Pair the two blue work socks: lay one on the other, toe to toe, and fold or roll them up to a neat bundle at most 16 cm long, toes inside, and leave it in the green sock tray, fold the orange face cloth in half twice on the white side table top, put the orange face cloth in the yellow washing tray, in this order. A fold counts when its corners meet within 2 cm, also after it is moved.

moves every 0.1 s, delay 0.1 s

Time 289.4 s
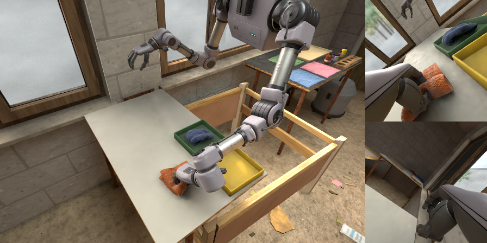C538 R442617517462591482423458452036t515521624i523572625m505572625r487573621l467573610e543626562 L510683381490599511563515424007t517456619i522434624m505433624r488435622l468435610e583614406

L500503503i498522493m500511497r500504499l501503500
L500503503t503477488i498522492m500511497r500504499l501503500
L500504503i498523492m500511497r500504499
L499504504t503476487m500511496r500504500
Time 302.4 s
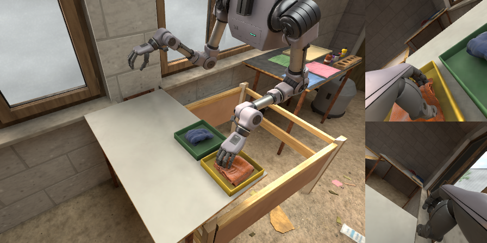C538 R442617517462591482423458452036t515521624i523572625m505572625r487573621l467573610e543626562 L553681411495600495575507565057t515485625i524415626m505411625r486414622l464415609e639618474

Lt500498500i500504500m500505500r501506500l501505500
Lm500505500r500505500
Lt500497500i500504500m500504500l501503500
Lt500496500i500503500m500504500r500503500l501503500
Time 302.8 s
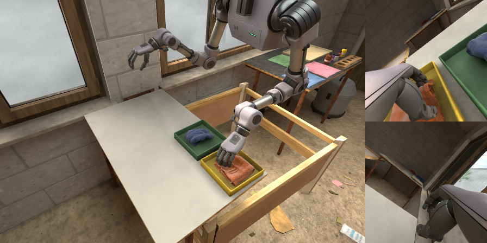C538 R442617517462591482423458452036t515521624i523572625m505572625r487573621l467573610e543626562 L553680411494600495575508565051t515484624i524419626m505417625r486422622l465422609e639619474

L500500500i500503500m500504500r500503500
Lt500496500i500503500m500504500r500503500l501503500
Lt500496499i500504499m500504499r500504500l501503500
Lt500496499i500504499m500504500r500504500
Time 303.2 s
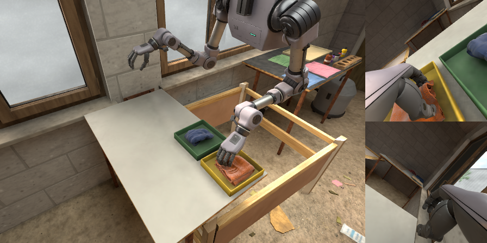C538 R442617517462591482423458452036t515521624i523572625m505572625r487573621l467573610e543626562 L553680411494600495575507565045t515481624i523423626m505421625r487425622l466425609e639619474

Lt500496499l501503500
L501502501t500500501i500499501m500500501r500499500l500499500
L501504501t500511502i501490502m500491501r499488501l498491501
L501505501t500522501i502481501m500482500r498483501l496481499
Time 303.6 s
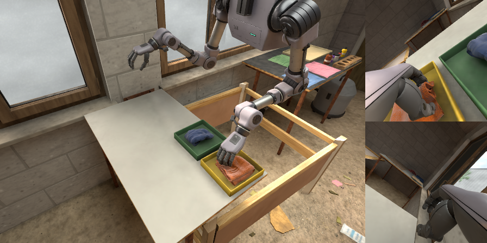C538 R442617517462591482423458452036t515521624i523572625m505572625r487573621l467573610e543626562 L553680411494600495575507565040t515479624i523424626m505423625r487427622l466427609e639618474

L501503500t500523500i502481500m500482500r498479500l496481497
Lt500521498i502484498m500485499r498482498
Lt500516498i501490498m500490499r499486497l499494498
L501503501t500512498i501493498m500493499r499491498
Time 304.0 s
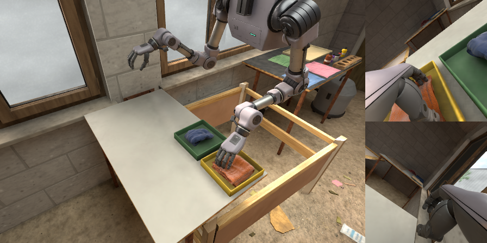C538 R442617517462591482423458452036t515521624i523572625m505572625r487573621l467573610e543626562 L553681411495600495575507565082t515500625i525403626m505404625r485404622l462406607e639618474

Lt500510498
Lt500502499i500501500m500499500r500502500
Lt500491502i499507502m500504501r501509501l501503501
Lt500482502i499511502m500506501r501510501l501504502
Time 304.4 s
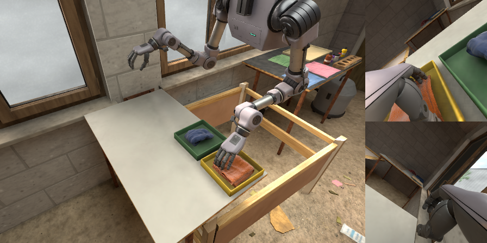C538 R442617517462591482423458452036t515521624i523572625m505572625r487573621l467573610e543626562 L553681411495600495575507565091t515506624i525399624m505401625r484399620l462405607e639619474

L500502500t500480502i499511502m500507501
hold
Lt501493500r500503500l500502501
Lt501499500i500501500r500503500l501503501
